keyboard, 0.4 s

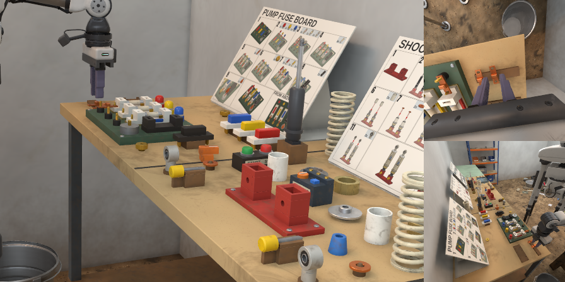R -273 395 1780, 0 100 0, -46 0 89, 24. Base. Camera 1208, 2 28 96, 100 -6 0

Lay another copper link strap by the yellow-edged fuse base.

> f9
